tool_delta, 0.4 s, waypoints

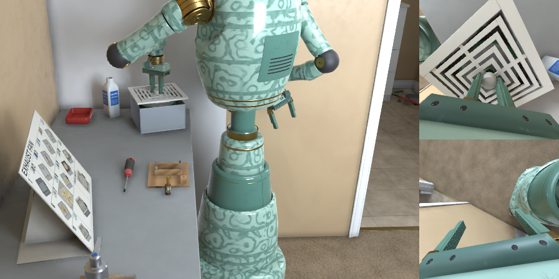R 347 780 1944, 34 94 -9, -73 21 -65, 110. L -214 647 1937, 0 100 1, -87 0 49, 30. Base. Camera 1579, 1 41 91, 100 -2 0

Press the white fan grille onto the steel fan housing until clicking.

R500500500 L501500503500500500490 B500500500
